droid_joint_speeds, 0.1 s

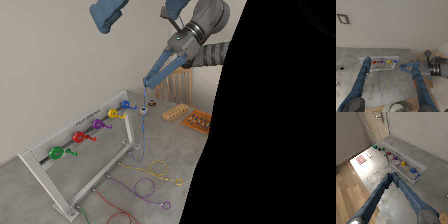R joints 74 11 -54 132 97 -128 -78, 426 96 364, 55 53 -65, 68 -73 -1, 2. L joints 88 64 -17 139 -121 121 11, 368 229 543, 76 -40 -51, -43 -90 5, 124. Camera 245 492 556, 25 -79 -56, -95 -30 -1

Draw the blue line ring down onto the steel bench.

[-0.11, 0.16, -0.40, 0.24, -0.09, -0.04, 0.66, 1.00, 0.00, 0.00, 0.01, 0.00, 0.00, 0.00, 0.00, 0.00]
